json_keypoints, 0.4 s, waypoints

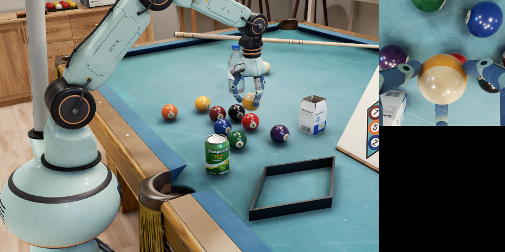R 560 4 138, 0 0 -100, 18 98 0, 58, tips 0 -36 146, 32 19 146, -32 18 146. Base. Camera -173 -1098 664, 37 83 -42, 90 -43 -6
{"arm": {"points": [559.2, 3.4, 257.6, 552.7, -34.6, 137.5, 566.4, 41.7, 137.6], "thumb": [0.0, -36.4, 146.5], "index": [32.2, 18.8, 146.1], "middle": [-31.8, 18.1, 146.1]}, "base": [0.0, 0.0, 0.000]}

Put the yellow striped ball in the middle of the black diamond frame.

{"arm": {"points": [523.3, -144.3, 258.2, 517.0, -175.1, 138.2, 530.8, -113.9, 138.1], "thumb": [0.0, -17.7, 140.6], "index": [10.2, 3.8, 137.1], "middle": [-8.7, 4.7, 137.5]}}
